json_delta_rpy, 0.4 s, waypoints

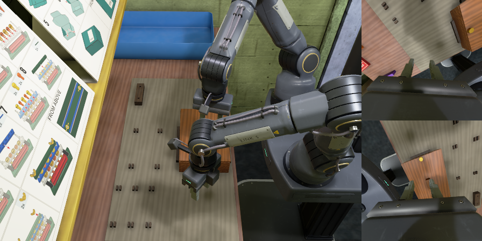R 378 66 203, 0 0 -100, 97 -25 0, 40. L 412 292 179, 0 0 -100, -60 -80 0, 41. Base. Camera 454 840 1050, 2 -68 -73, -100 -2 0

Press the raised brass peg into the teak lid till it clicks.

{"right": {"position": {"x": -0.6, "y": -1.6, "z": 1.5}, "rotation": {"roll": -0.1, "pitch": 0.1, "yaw": 0.1}}, "left": {"position": {"x": 0.2, "y": 0.2, "z": -0.3}}}
